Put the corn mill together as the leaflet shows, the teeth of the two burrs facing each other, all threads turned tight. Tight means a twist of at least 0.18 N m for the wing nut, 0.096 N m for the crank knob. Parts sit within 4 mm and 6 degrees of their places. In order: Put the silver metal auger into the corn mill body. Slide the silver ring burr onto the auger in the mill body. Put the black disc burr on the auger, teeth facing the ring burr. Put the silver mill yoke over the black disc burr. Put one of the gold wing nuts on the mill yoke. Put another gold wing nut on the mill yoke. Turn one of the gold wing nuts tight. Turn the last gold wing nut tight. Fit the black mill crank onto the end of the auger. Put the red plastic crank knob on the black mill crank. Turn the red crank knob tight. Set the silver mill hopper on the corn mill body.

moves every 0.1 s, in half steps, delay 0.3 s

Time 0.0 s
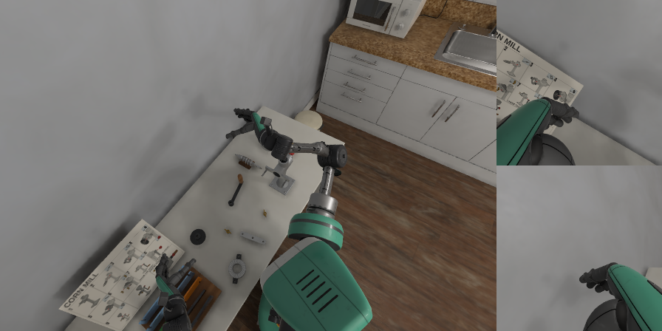C559 R471669395406526521522502597096t515488623i521606624m504606625r487607622l472604602e565717385 L418723288523541588597480484096t515512623i521394624m504394625r487393622l472396602e449768195

hold
R503492500 L501492498
R504476498e504480498 L503476500e503480502
R506460499e507460498 L503458500e508462506
R506448499e510446497 L503446500e514450505
R503454500e510448497 L501456498e516456502
R497468500e506460499 L500470500e514466501
R492488501e502480501 L496488502e510484503
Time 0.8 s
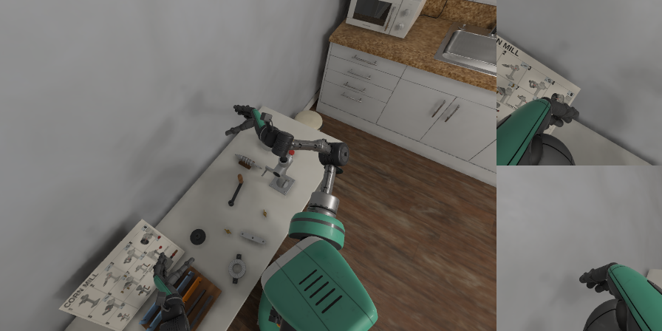C559 R472664395406526521522502597096t515488623i521606624m504606625r487607622l472604602e566713384 L418717288523541588597480484096t515512623i521394624m504394625r487393622l472396602e449764196

hold
hold
hold
L501498498
hold
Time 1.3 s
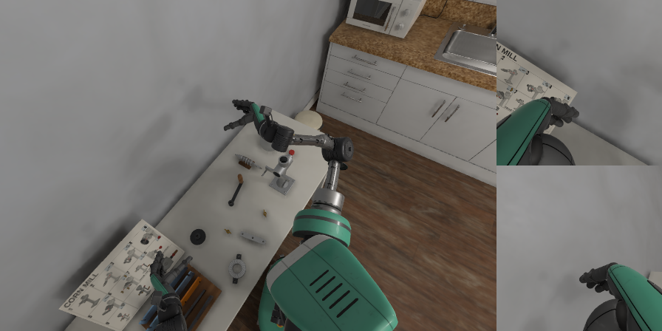C559 R471659395406526521522502597096t515488623i521606624m504606625r487607622l472604602e568705384 L418712288523541588597480484096t515512623i521394624m504394625r487393622l472396602e452757196

hold
Li501500500r500507501l500501500
Li502500500m501500500r500533498l502518507
Lm502500500r502562474l505549500
Li502500500r502556453l507563475
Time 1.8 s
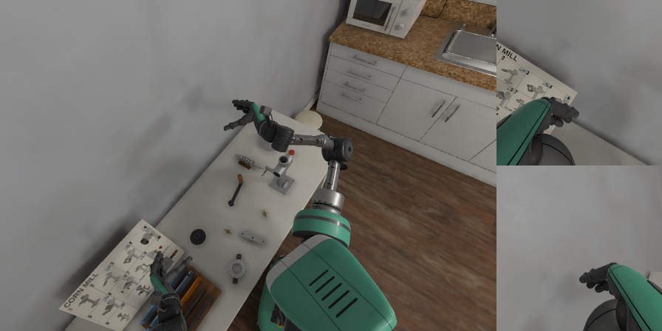C559 R471658395406526521522502597096t515488623i521606624m504606625r487607622l472604602e568705384 L418712288523541588597480484096t515512623i521394624m504394625r487393622l472396602e452757196

Lr503532451l505546453
Ll503518460
Lr500501490l500501479
Ll501500496
Lr500500498l501500498 B500499498
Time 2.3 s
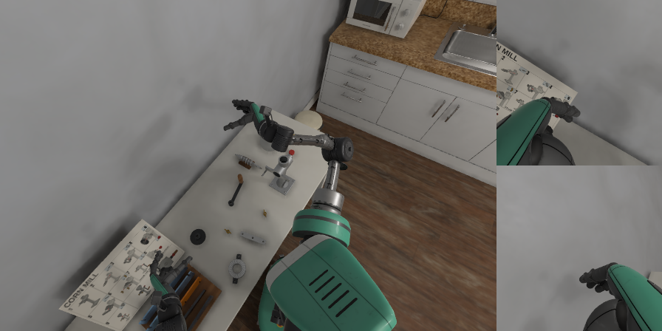C559 R471658395406526521522502597096t515488623i521606624m504606625r487607622l472604602e568705384 L418712288523541588597480484096t515512623i524395624m506394625r490460575l479463572e451757196

Ll501500498 B501496492
Lr500500498l500500499 B501490481
Lr500500498l500499499 B501484469
B502478458
B502473449
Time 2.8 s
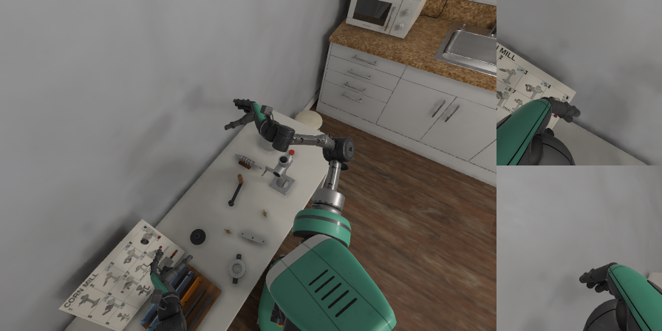C559 R473658396406526522524502597096t515488623i521606624m504606625r487607622l472604602e569704384 L418712290525541588596480482096t515512623i524395624m506394625r490460568l479462561e451757198

Ll500500499 B502469440
B502465433
B502462426
B502458420
B502457416
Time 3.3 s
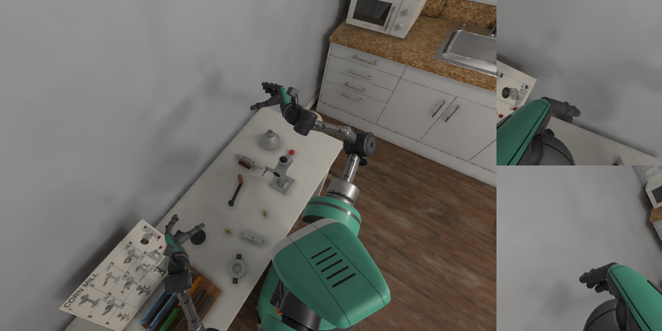C559 R500658418411526538540502592096t515488623i521606624m504606625r487607622l472604602e590704389 L428712322539541582592480466096t515512623i524395624m506394625r490460567l479461560e445757222

B502455414
B502455413
B502455414
B502457416
B502459421
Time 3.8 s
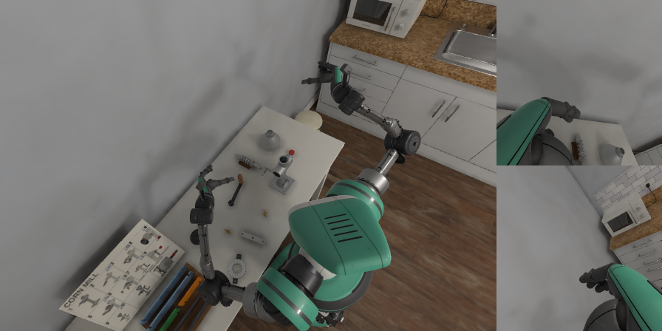C559 R552659443425526561564502577096t515488623i521606624m504606625r487607622l472604602e629705389 L456712371561541568579480442096t515512623i524395624m506394625r490460567l478461559e444757269

B502462426
B502465432
B502469439
L498498496 B502473449
B502478459
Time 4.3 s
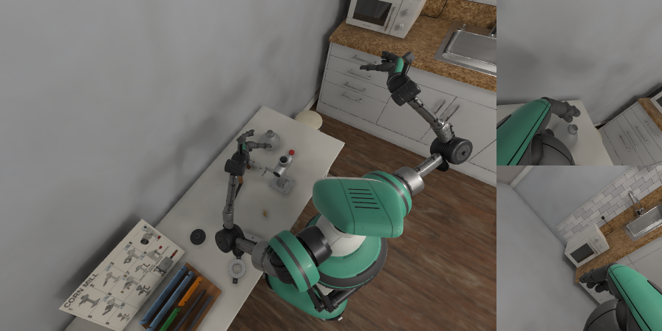C559 R609659451445526579583502556096t515488623i521606624m504606625r487607622l472604602e668705378 L496712409577541549560480422096t515512623i524395624m506394625r490460567l478461559e457757315

B501484469
B501490480
hold
hold
hold
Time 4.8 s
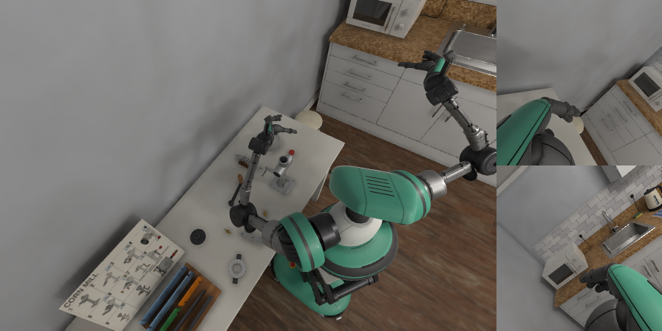C559 R640659449458526587590503543096t515488623i521606624m504606625r487607622l472604602e689705367 L523712425584541536547480414096t515512623i524395624m506394625r490460567l478461559e470757340

hold
hold
hold
L490516507503506510500t500495501i500508501m500506500
L473534513506514519500t500489501i500514501m500511500
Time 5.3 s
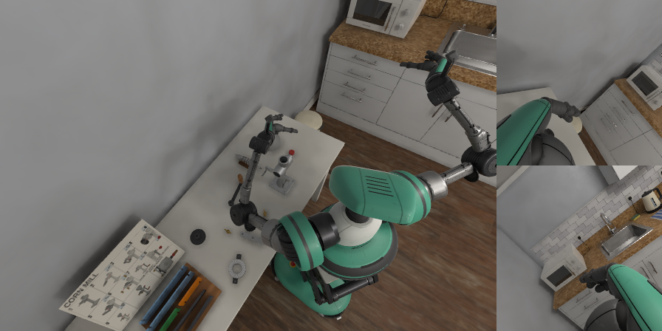C559 R640658448459526587591502542096t515488623i521606624m504606625r487607622l472604602e691704365 L523712425584541536546480414096t515512623i524395624m506394625r490460567l478461559e472757342

L459552515507520525500t500489501i500514501m500512500
L453556513508524526500t500487500i500511500m500512500
L450560513510524527500t500488500i500511500m500512500
L449562512510524530500t500488500i500504500m500512500
L449562512510524530500t500494500i500504500m500505500
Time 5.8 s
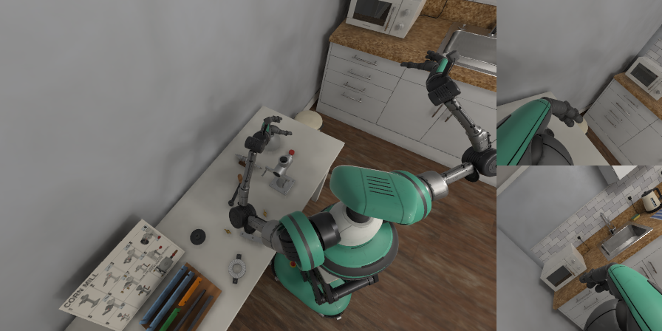C559 R641658448459526587591502542096t515488623i521606624m504606625r487607622l472604602e691705365 L518720427581551529539489409079t515501624i524409626m506405625r490460567l478461559e470758339

L447562511509524529500t500499500i500499500
L449562512509524529500t500490499i499507499m500504499r500499498l501499499
L449564512510524530500t500499500i500501500m500502500r500499500l501500500
L449566512510524530500t500491500i500504500m500505500r500500499
L450564510510524530500t500503500i500499500m501500500r500500501l500500501
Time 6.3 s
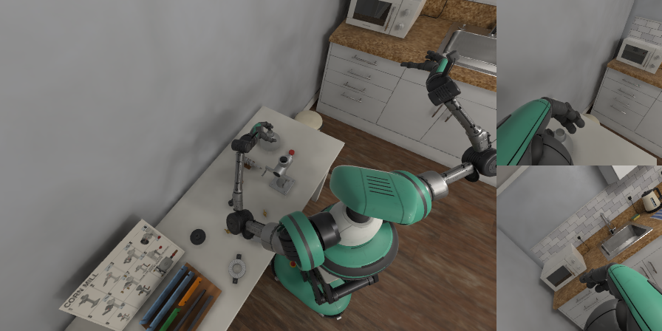C559 R641658448459526587591502542096t515488623i521606624m504606625r487607622l472604602e691705365 L504736430572567517519504402059t515490624i524416626m506416625r490460567l478461559e467759333

L452562512510524530500t500502500
L453560510510522530500i500499500
L456560509510522530500m500499500
L458558509509524529500
L460556510509524529500
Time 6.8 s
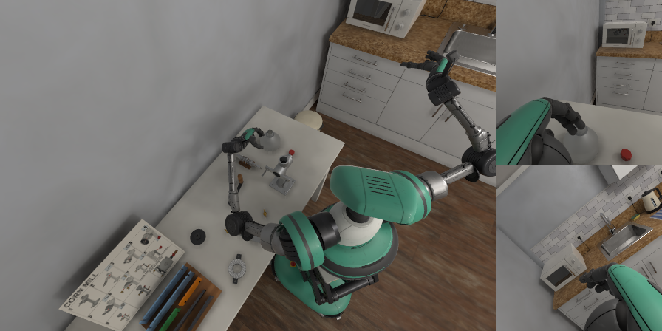C559 R641658448459526587591502542096t515488623i521606624m504606625r487607622l472604602e691704365 L493751432558581511498515401051t515486624i523419625m507420625r490460566l479461560e466759331

L463554510510524530500
L468552509510524530500
L472548507509524532500
L475544507510524530500
L481542506510524530500
